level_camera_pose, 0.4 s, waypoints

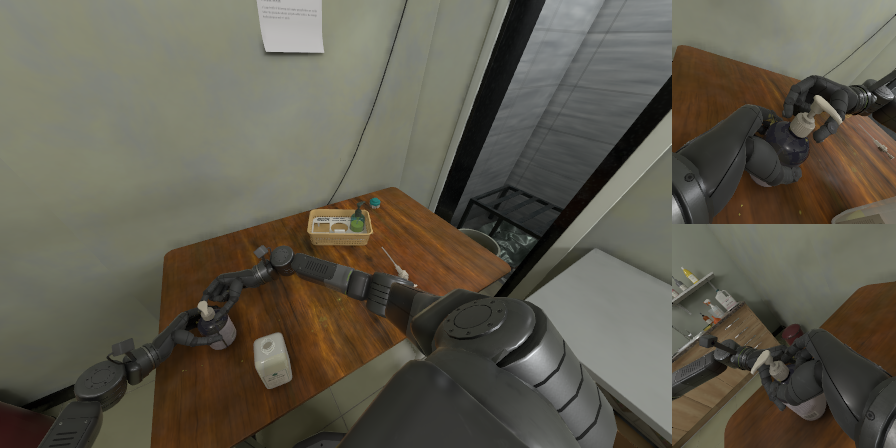R -313 541 306, -40 34 -85, -91 -1 42, 22, tips 15 22 124, 15 73 125, 7 44 64, -10 42 57, -22 41 52. L -312 599 301, 85 42 31, 34 0 -94, 62, tips 16 -8 124, 21 -84 126, 4 -86 125, -13 -88 122, -28 -82 109. Base. Head -42 38. Camera 674, 1 63 78, 100 -2 0
R422635327460534415409499542022t500500500i500500500m500500500r500500500l500500500 L422650325585542531534500406062t500500500i500500500m500500500r500500500l500500500 B500500500 E500500

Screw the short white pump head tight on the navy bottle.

R425627335465536413407494536035t500490500i500508500m500499509r500499506l500499505 L422650325585542531534500406047t501471496i499517498m500511498r500503500l500501500
